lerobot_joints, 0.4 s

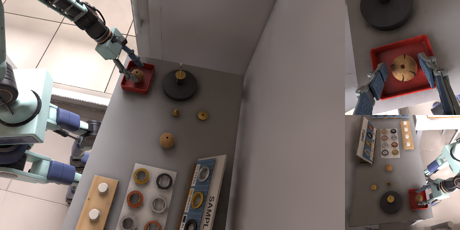R joints -21 18 21 135 -75 34 -56, 425 172 62, 50 -16 -85, -29 -96 1, 64. Torso joints 331. Camera 512 -493 952, 5 46 -89, 100 -6 2
{"j1.pos": -21.1, "j2.pos": 17.7, "j3.pos": 21.0, "j4.pos": 134.6, "j5.pos": -74.9, "j6.pos": 34.1, "j7.pos": -56.2, "grip.pos": 46, "t1.pos": 330.8}

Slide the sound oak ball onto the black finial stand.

{"j1.pos": -15.2, "j2.pos": 10.3, "j3.pos": 21.8, "j4.pos": 132.9, "j5.pos": -61.3, "j6.pos": 34.6, "j7.pos": -72.8, "grip.pos": 56, "t1.pos": 330.7}
